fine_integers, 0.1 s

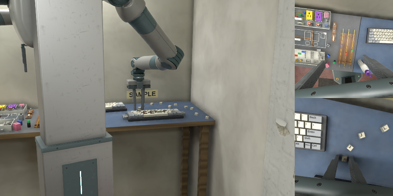R 495 -540 819, 0 0 -100, -21 -98 0, 33. L 568 -18 1073, 0 0 -100, 0 -100 0, 128. Base. Camera -1197 268 1334, 87 -44 -24, -45 -89 0
49526,-53976,81927,-31219,3363,-20,3338,56834,-1809,107316,-31402,-21,34,12800,0,0,0

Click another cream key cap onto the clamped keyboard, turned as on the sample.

49535,-54020,81978,-31223,3367,-22,1038,56829,-1812,107316,-31408,-20,38,12800,-1,-7,1
